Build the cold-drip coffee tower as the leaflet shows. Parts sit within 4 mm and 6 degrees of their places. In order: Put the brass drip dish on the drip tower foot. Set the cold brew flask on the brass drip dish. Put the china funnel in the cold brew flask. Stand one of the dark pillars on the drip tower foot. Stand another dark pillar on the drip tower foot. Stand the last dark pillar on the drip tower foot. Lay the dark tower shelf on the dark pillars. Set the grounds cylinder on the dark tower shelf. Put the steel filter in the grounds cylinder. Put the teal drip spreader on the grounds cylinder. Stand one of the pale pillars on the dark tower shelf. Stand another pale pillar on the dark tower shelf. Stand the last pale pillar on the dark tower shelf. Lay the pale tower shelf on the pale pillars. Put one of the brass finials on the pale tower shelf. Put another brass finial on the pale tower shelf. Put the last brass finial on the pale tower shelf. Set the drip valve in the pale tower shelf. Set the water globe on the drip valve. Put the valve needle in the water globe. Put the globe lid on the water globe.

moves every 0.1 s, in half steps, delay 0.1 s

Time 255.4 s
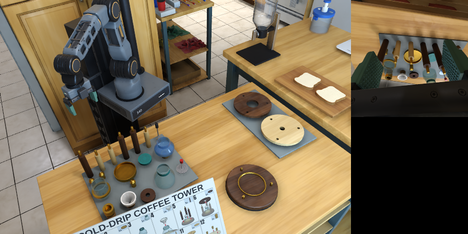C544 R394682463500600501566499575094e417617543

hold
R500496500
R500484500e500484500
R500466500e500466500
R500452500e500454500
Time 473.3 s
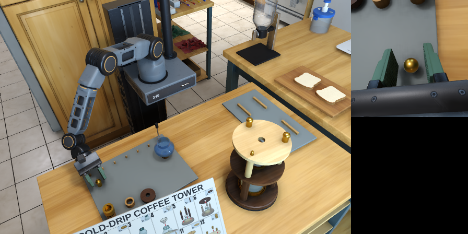C544 R408733407552557436422501438042e415647491

hold
R500500500
R500500500500500500460
R500500500500500500460
R500500500500500500460
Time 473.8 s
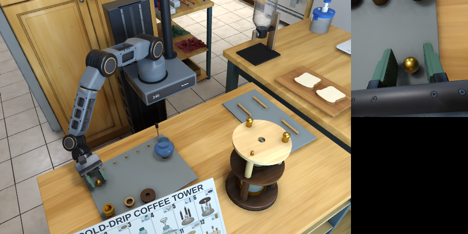C544 R408736407551557436422501438042e415649491

R500498500500500500460
R500500500
hold
hold
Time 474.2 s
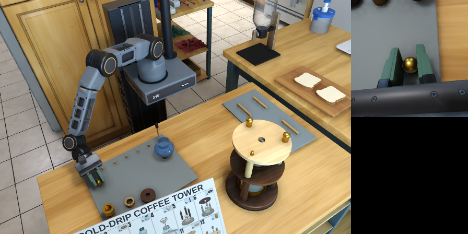C544 R408736407551557436422501438023e415649491

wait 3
R503476500
R507450499
R532434494
R562436490
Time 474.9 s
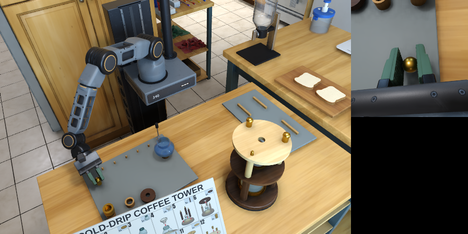C544 R409733407551557436422501438022e416645491

R587438486
R597442485
R599446485
R601446484
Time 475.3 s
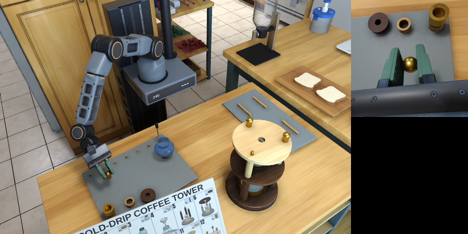C544 R425718404551557436422501438022e425633492

R601446484
R601446484
R601446484
R599446485
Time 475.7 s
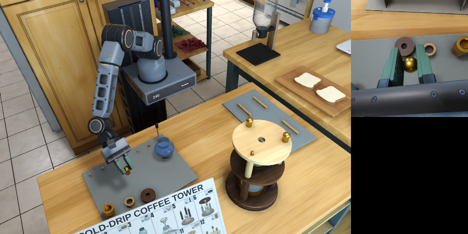C544 R445707401551557436422501438022e437623494

R599446485
R599446485
R601446484
R601446484
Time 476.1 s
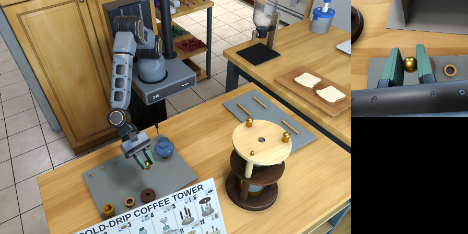C544 R466696398551558436422501438022e448617497

R599446485
R599446485
R602446486
R601446484
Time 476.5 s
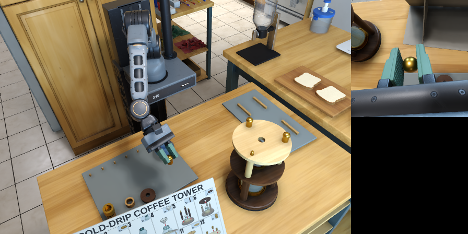C544 R487685395551558436422501438022e457615500

R599446485
R599446485
R599448485
R599446485
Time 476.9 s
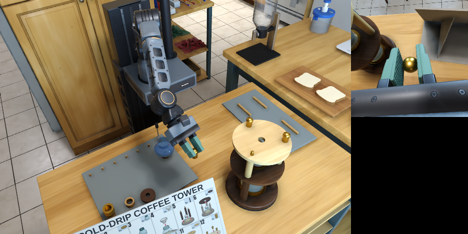C544 R508674391551558436422500438022e466615500

R599446485
R599446485
R599446485
R598450487
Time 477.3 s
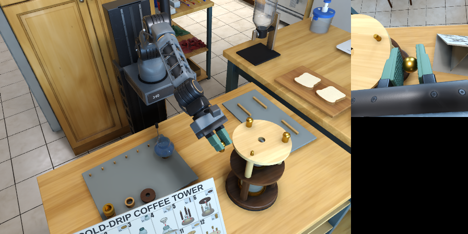C544 R529663388551558436422500438022e475620498

R586464488
R574484489
R545510491
R519526498
